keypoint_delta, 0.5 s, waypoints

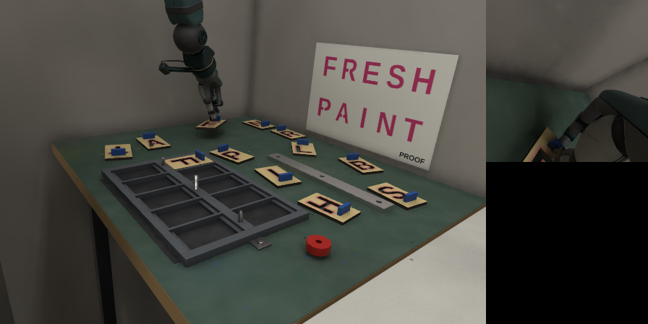R -66 235 960, 19 98 -5, 26 0 97, 0, tips 15 39 124, 16 57 125, 7 44 63. Base. Camera 285, 2 36 93, 100 -5 0

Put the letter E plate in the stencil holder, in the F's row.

R565482335495501500505499495t501508497i501493498m500500501
